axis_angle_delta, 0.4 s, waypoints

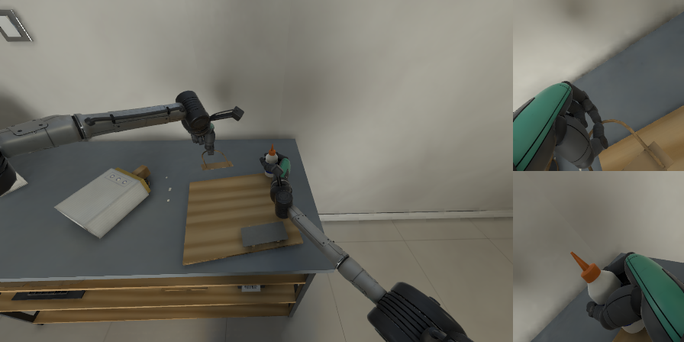R 709 -36 81, 77 61 -17, 63 -77 12, 5, tips 16 32 124, 22 55 124, 4 49 123, -12 49 121, -27 61 108. L 668 147 139, 0 1 -100, -98 -19 0, 0, tips 18 -40 106, 19 -54 108, 7 -44 65, -10 -41 58, -21 -41 52. Base. Head 0 34. Camera 154 0 527, 74 0 -68, 0 -100 0

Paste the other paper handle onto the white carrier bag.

right position: 0.0 0.0 -2.0; rotation: 1.00 -0.03 -0.02 0.8; gripper: 0.0; thumb: 0.3 1.4 -0.4; index: -0.1 -0.8 -0.3; middle: 0.0 0.0 0.0; ring: -0.1 0.0 0.0; little: 0.0 -0.2 -0.1
left position: 0.0 0.0 0.0; rotation: -0.64 -0.63 -0.44 0.5; thumb: 0.0 -0.4 -0.2; index: 0.1 0.3 -0.2; middle: 0.0 0.0 0.0; ring: 0.1 0.0 0.1; little: 0.0 0.0 0.0
base: 0.0 -0.1 0.0
head: -0.2 0.0
